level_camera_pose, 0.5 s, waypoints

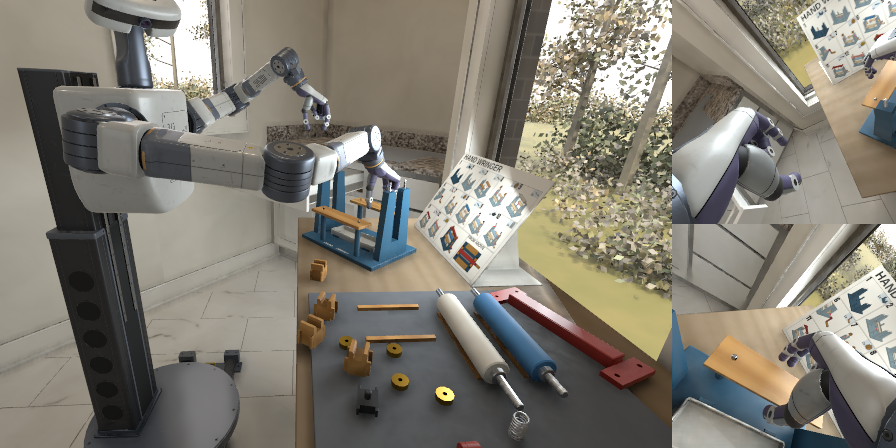R 143 303 1023, -2 100 2, 73 0 68, 63, tips 15 8 124, 24 86 126, 7 86 125, -10 40 66, -22 40 58. L -63 107 1241, 0 100 0, -96 0 -27, 25, tips 15 -19 124, 15 -75 125, 6 -43 74, -10 -41 66, -22 -39 60. Base. Camera 1258, 2 35 94, 100 -4 0
R536576506498600502573500568063t500500500i500500500m500500500r500500500l500500500 L484527560500600500404500473025t500500500i500500500m500500500r500500500l500500500 B500500500

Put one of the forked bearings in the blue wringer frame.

R535565506499600502573500568063l501500501
